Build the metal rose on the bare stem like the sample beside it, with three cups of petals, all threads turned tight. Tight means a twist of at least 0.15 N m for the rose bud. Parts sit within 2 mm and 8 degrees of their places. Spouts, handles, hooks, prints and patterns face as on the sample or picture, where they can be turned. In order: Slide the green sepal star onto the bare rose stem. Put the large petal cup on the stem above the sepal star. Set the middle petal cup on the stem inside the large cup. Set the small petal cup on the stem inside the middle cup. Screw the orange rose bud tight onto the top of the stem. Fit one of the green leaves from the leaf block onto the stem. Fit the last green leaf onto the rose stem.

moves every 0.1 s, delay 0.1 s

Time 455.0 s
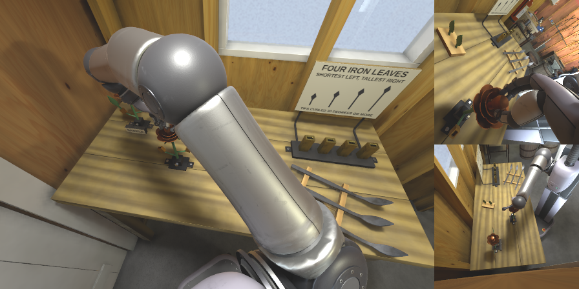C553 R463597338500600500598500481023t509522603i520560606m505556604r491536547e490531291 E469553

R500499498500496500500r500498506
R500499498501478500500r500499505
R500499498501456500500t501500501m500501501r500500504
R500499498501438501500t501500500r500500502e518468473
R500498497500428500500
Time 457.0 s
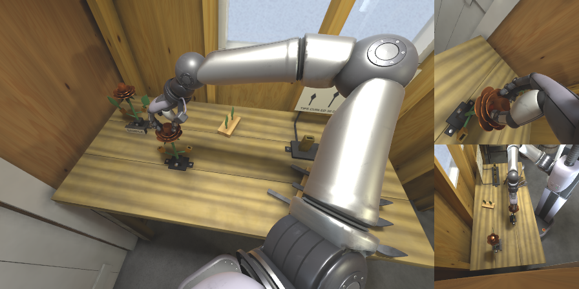C553 R463597337502600499401502517030t512518604i520561606m505561605r491534556e553538309 E469553

R500498499500455503500
R500498499500475502500
hold
Rt500505500i500494500m500495500
hold
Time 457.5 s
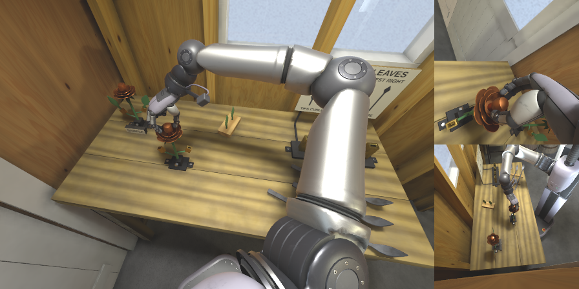C553 R463597337500600500405500469030t512518604i520561606m505560605r491534556e551549316 E469553

Ri500494500m500495500
R499500499t500499500i500494500m500495500
Ri500494500m500497500
Rt500501500i500498500m500499500
Rt502517496i499493498m500493497r500500499
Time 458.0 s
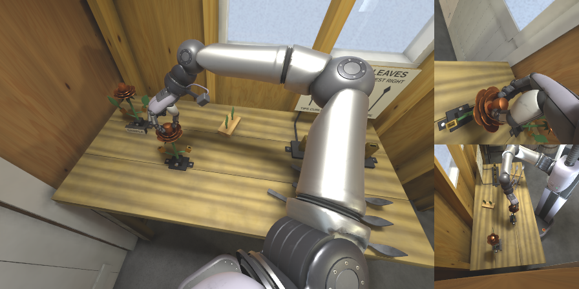C553 R463597337500600500405500468021t512520604i520552606m505554606r491534556e551549316 E469553

Rt504532487i498487494m499486493r500500497
Rt504531487i498486494m499486493
Rt503531487i497484493m499484493
Rt503530487r500500498
Rt504532485i497483493m500483492r500500498
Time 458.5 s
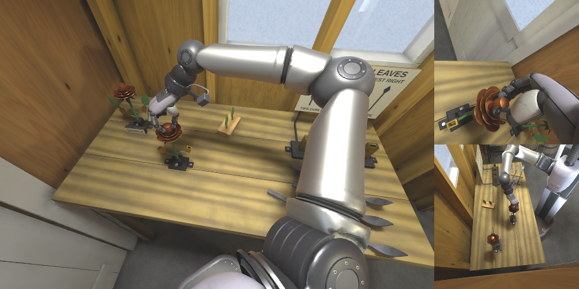C553 R463597337500600500405500468016t512524604i519552605m504554605r491534553e551549316 E469553

Rt505536482i498481492m501482491r500500498
Rt506539479i498479491m501480490r500500498
Rt506540477i498478490m499479489r500501498
Rr500501498
Ri495483491m501479488r500501498
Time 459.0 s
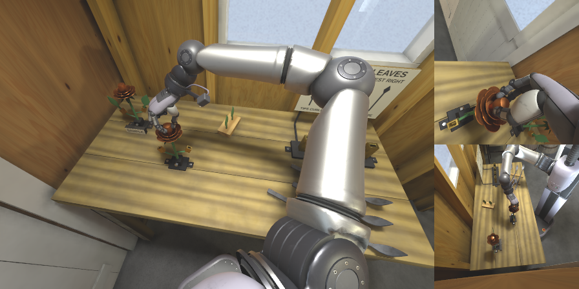C553 R463597337500600500405500468013t511525604i522547604m502554605r491535549e551549316 E469553

R498499501500511500500
R498499501501533500500e513487489
R498499504501544500500
R498498507501537501500t502531481i502483492m498480489r500501499
Rt500520487i502483493m497480490
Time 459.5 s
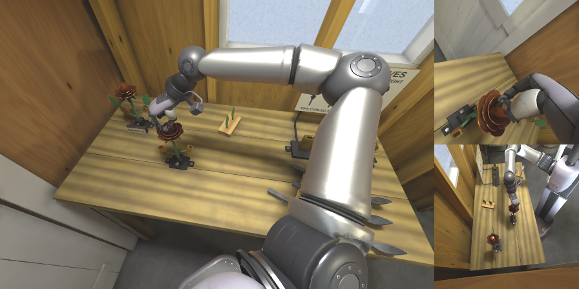C553 R463597337501600500400501496000t518542598i514545603m506550604r491536548e554546315 E469553

Ri501482492m498481490
R505500505t499520486i500480490m499481489
Rt499521485i498479489m497480489
hold
Rt498519489i497480491m498483491
Rt496504499i499492497m499493496r500498503
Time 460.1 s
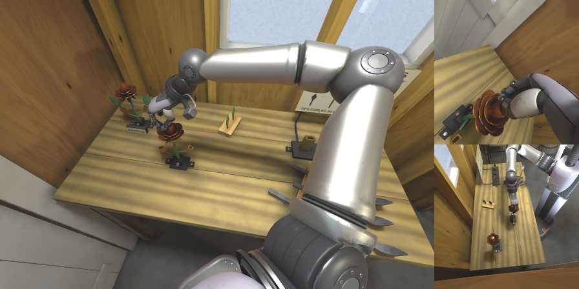C553 R463597337500600500400500509000t520544598i519547605m506547604r491536547e556543312 E469553

Rt493483505i500507500m500506500r500498506
Rt493474506i501512500m500512501r500498508
Rt491470507i500510500m500513501
Rt489465507m499509501
Rt488461506m499503500
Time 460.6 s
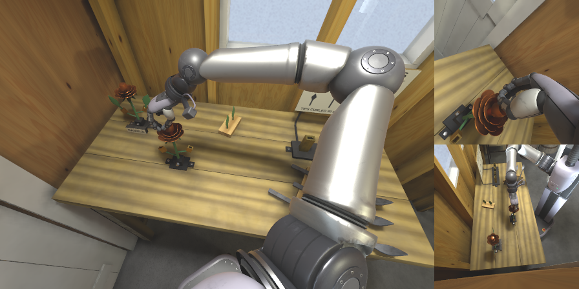C553 R463597337500600500400500509005t520542598i520559605m507560605r491534555e556543312 E469553

Rt486460504i500501500m499499500
Rt489476499
Rt500503500
Rt504514501
Rt505515501
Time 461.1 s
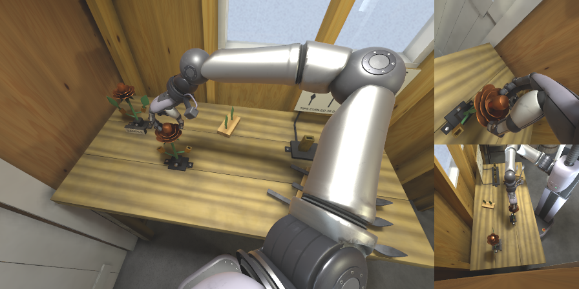C553 R463597337500600500400500509042t509506604i520561605m505560605r491534555e555543311 E469553

hold
hold
hold
hold
hold
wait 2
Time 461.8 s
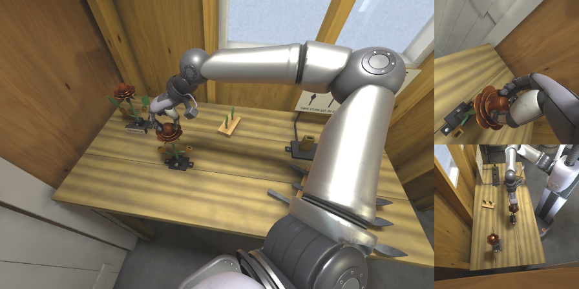C553 R463597337500600500400500509030t513518605i520561605m505560605r491534555e555543311 E469553

hold
R499500499
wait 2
R499500500t500501500i500499500m500499500
R499500501t501508498i500496499m500495498r500500499
Rt500503500i500497500m500496500r501500500
Rt500503500i500496500m500496500
Rt500497501i500497501m500496501
Ri500496500m500495500
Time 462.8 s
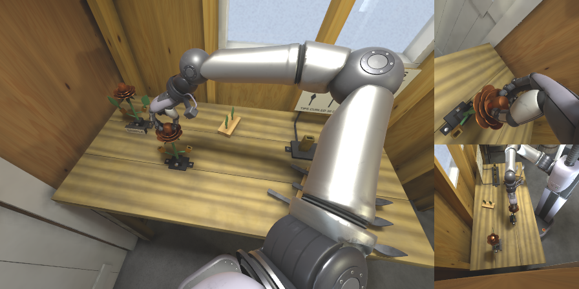C553 R463597338500600500400500509022t513521604i520556605m505556605r492534555e555543311 E469553

Rt500501500m500499500r499500500
Rt501514496i499494498m500495497r499500499
Rt502527491i498489496m499489495r500500497
Rt502527490i498488495m499488494
Rt502523492i499489496m499489495r500500498
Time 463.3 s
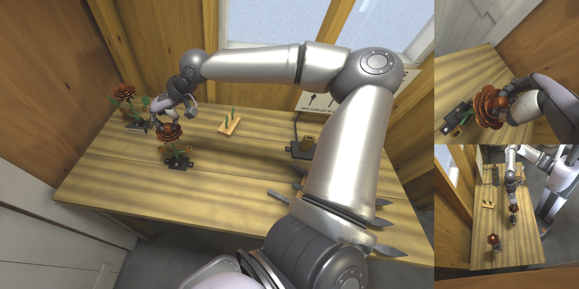C553 R463597338500600500400500509017t513523604i519553605m505553605r492534553e555543311 E469553

Rt502524491i499487496m500488495r500500498
Rt503524491r500500498
Rt503525491m500488495r500500498
hold
Rt502526490i497487495r500500498
R499499499500503500500t502524491
R499499499500520499500
R499500499500537499500i498488496r500501498
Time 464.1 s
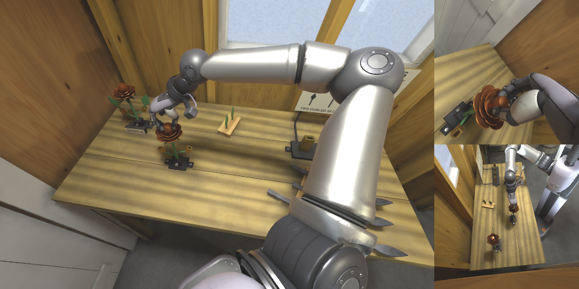C553 R463597338500600500401500511017t513524604i520553605m505553605r492534549e555543311 E469553

R499499499500538500500
R500499500500527501500t506526489i498487495m500487494
Ri498489496r500501499
Rt510525490
Rr500501500
